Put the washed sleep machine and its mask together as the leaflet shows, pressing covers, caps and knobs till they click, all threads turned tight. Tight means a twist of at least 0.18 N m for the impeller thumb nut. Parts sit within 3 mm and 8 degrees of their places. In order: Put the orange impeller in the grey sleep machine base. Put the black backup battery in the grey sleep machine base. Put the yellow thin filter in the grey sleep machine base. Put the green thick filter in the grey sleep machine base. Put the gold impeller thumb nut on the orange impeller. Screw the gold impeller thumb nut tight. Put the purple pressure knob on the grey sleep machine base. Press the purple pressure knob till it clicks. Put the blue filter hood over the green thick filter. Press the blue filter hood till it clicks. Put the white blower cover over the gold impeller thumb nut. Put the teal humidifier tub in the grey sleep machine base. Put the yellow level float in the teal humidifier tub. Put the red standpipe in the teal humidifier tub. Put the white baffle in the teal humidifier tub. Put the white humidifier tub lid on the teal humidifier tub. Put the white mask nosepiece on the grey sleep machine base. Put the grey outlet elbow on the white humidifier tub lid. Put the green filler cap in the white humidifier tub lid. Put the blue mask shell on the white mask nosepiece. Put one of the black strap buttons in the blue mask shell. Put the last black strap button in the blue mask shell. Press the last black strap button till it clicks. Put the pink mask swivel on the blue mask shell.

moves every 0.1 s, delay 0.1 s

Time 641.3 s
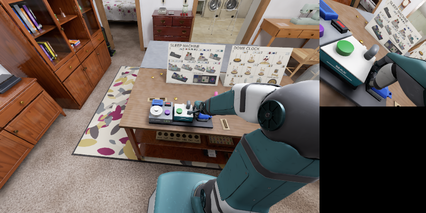C549 R556650366500600500511500599009t516533624i524556626m507558625e550533277 E507550

hold
Rt501510497i499496498m499496498
Rt500503499i500499499m500499499
Rt500499500i500501500m500501500
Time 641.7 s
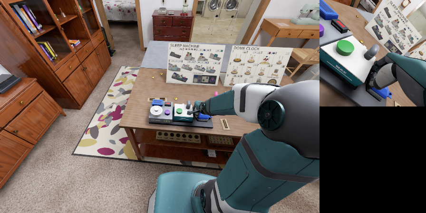C549 R556650366500600500511500599010t516532624i524556626m507558625e550533277 E507550

Rt500497500i500503500m500503500
Rt500496500i500505500m500506500
Rt500492500i500514500m500511501
Rt500495500i500514500m500508501
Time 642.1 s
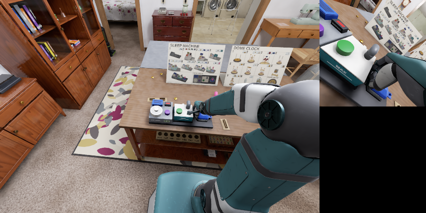C549 R556651366500600500511500599018t515528625i524560625m507562625e550533277 E507550

Rt500498500i499507500
Rt500501500i499500500
Ri500498500
Rm500499500
R500499500
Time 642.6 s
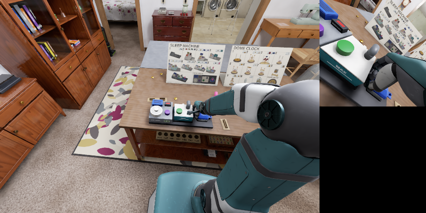C549 R556651366500600500511500599029t515525625i524569625m507569626e550533277 E507550

R500497500
R500491500
R500485500
R500479499
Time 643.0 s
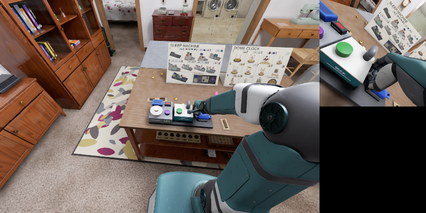C549 R556648366500600500511500599028t515525625i524569625m507568625e550533276 E507550

R500477499
R500480500
R500486501
R500493501
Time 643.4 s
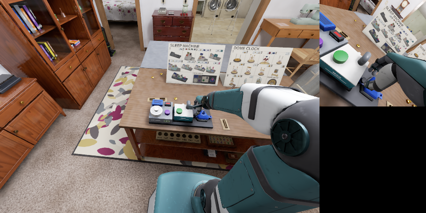C549 R556639366500600500511500599028t515525625i524569625m507568625e549532269 E507550

R500497500
hold
hold
R503501504t500499500i500501500m500502500
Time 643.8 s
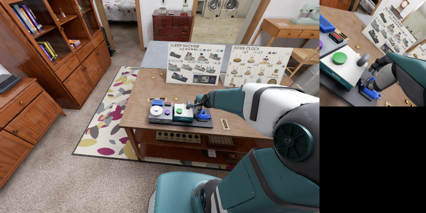C549 R556638366500600500511500599028t515525625i524569625m507568625e549532267 E507550

R507501509500501500500
R515501519500503500500
R523501528500505500500
R531502535500506500500
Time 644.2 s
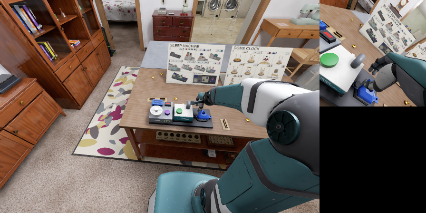C549 R561638372500600500514500599030t515524625i524569625m507570626e549532272 E507550

R537502538500507500500
R542502538501507500500
R545502537501507500500
R547502535501507500500
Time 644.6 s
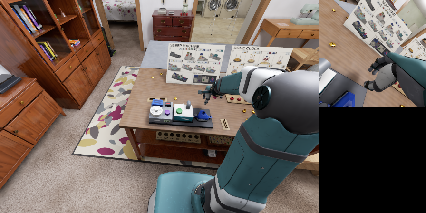C549 R576639388500600499524501597030t515524625i524570625m507570626e554536287 E507550

R549501534501507500500
R551501533501507500500
R553502531501507500500
R553504528501507500500
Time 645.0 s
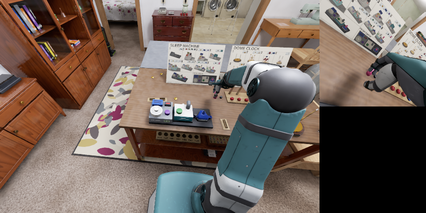C549 R597640403500600499535501594030t515524625i524570625m507570626e562543301 E507550

R551507524501507499500
R543514518501505499500
R531520512501504499500
R518521506
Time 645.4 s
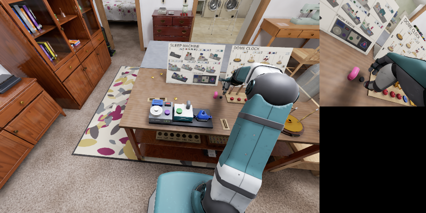C549 R616645412499600499543501590030t515524625i524570625m507570626e572554311 E507550

R508518502
R503511500
hold
R500500499
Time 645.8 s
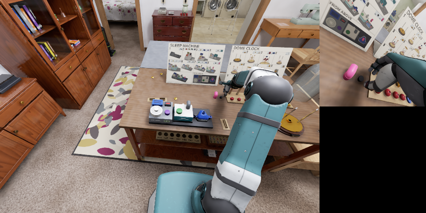C549 R619651414500600500544500590030t515524625i524570625m507570626e575558315 E507550

hold
hold
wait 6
R498503501
R495507502
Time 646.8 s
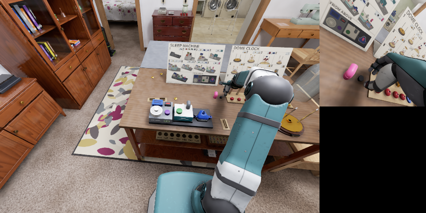C549 R619651413500600500544500590030t515524625i524570625m507570626e575558315 E507550

R494511502500499500500
R494514502
R495514502500499500500
R497513501
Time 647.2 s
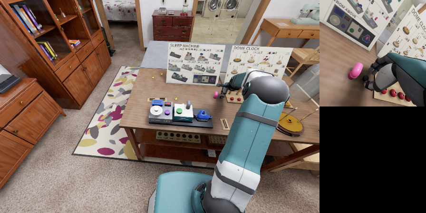C549 R616656414500600500543500590030t515524625i524570625m507570626e575560317 E507550

R499510500
R500506500
R500502500
hold
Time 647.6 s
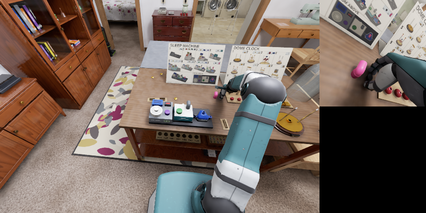C549 R616660414500600500543500590030t515524625i524570625m507570626e575561318 E507550

R500500500
hold
Rt500506500i500495500m500494500
hold
Rt500506500i500495500m500494500
Rt500505500i500495500m500494500
Rt500505500i500495500m500494500
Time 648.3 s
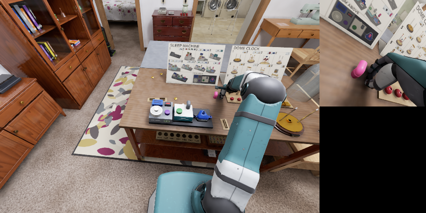C549 R616660414500600500543500590020t515530625i524565625m507564626e575561318 E507550

Rt500505500i500494500m500494500
Rt500500499i500494500m500499500
Rt500505498i499498499m500497498
Rt501512496i499497498m499495497
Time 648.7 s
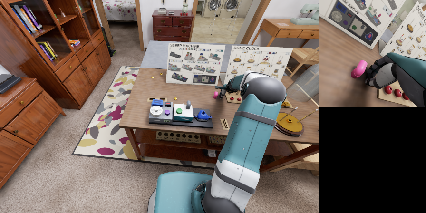C549 R616660414500600500543500590013t515532625i524560626m507560626e575561318 E507550

Rt501517495i498496498m499493497
Rt501513496i499496498m499495498
Rt501511497i499495498m500495498
hold
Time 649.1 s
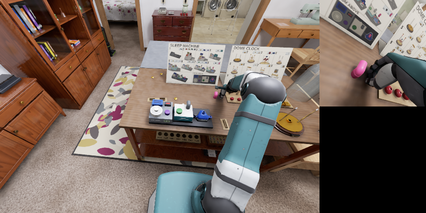C549 R616660414500600500543500590011t516534624i524560625m506559625e575561318 E507550

Rt500510497
hold
hold
R500497500
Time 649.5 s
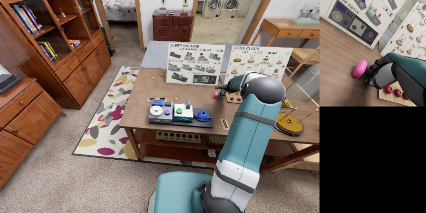C549 R616660414500600500543500590011t515534624i524560625m506559625e575561318 E507550

R501494500
R505488498500501500500
R510484494500502500500
R514480487500503500500
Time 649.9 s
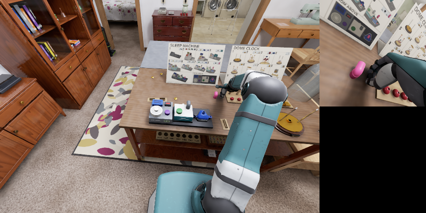C549 R617657414500600500543500590010t515534624i524560625m506559625e575560317 E507550

R515479479500504500500
R508480469500504500500t501511497
R498481461t501512497i499494499
R486480455499501500500t501513496m500494497
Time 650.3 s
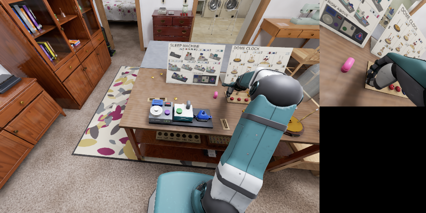C549 R622649405500600501548499588010t515534624i524560625m506559625e575553310 E507550

R478480453t501514495i499493498
R474480452t501514495i499493497m499493497
R473481452
R473481452
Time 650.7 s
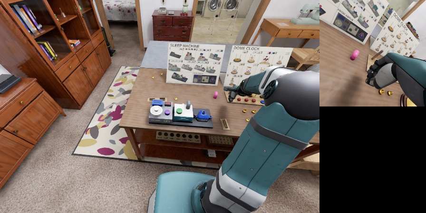C549 R614640386500600501549499587009t515535624i524559625m507558625e566541293 E507550

R473481453t502514495
R472485458
R470491465499498501500
R467503479499495500500
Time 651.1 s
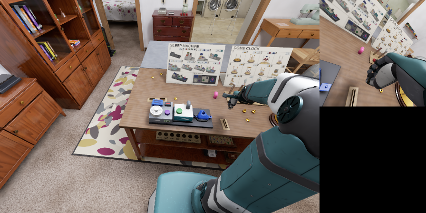C549 R602632366500600501548499587008t515535624i524559625m506558625e555533273 E507550

R465514492499493500500
R465522504499492501500
R466525510499491501500
R473521510500493500500
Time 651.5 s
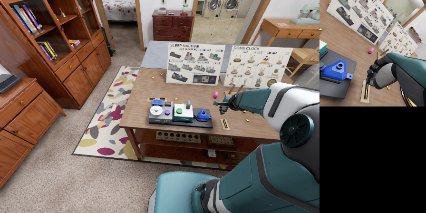C549 R588637361500600500540500592008t515535624i524559625m506558625e551532268 E507550

R481514507500496500500
R489507503500498501500
hold
hold
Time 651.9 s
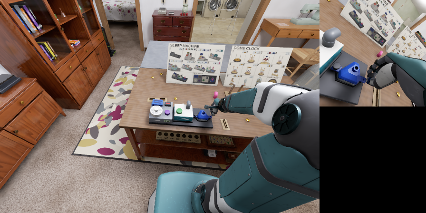C549 R580644364500600500533500594008t515535624i524559625m506558625e552533273 E507550

hold
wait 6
Ri498492498m500495498
R501501500
R501504500
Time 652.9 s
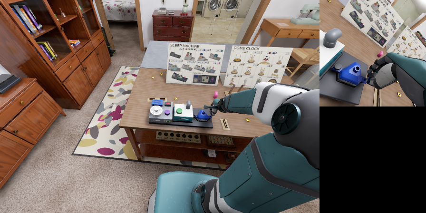C549 R579644364500600500533500594008t515536624i524560625m506558625e552533273 E507550

R501507500499501501500
R501510499498502502500
R501511499
R501510500
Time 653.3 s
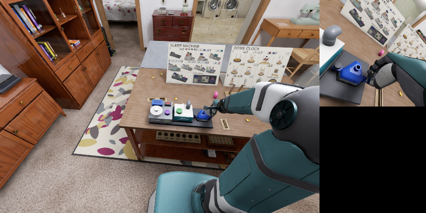C549 R580646363498600499534502594008t515536624i524560625m506558625e553533275 E507550

R501508500500501500500
R500506500
R500504500t501509497
Rt501510497
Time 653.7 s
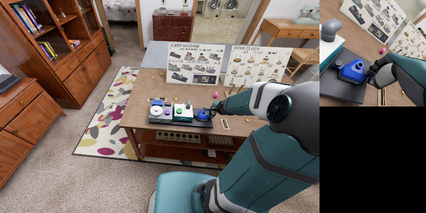C549 R580650364497600498535502593005t515537623i524559625m506557624e554534278 E507550

Rt501511497i498492497m500495498
hold
hold
hold
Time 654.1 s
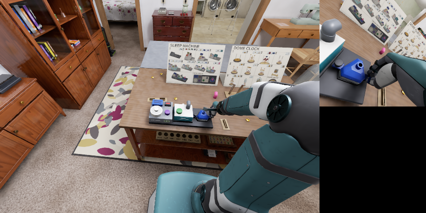C549 R580650364498600498536502593005t515537623i523558625m506557624e554534278 E507550

R500504499
hold
R499505499
hold
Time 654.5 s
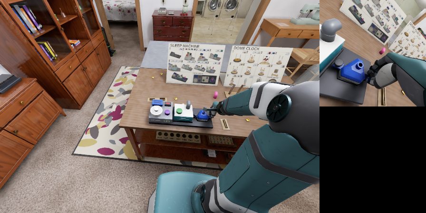C549 R580650364498600499536502593005t515537623i523558625m506557624e554534278 E507550

hold
hold
R500504499t500506498i499496499m500498499
Rt500501500i500499500m500499500
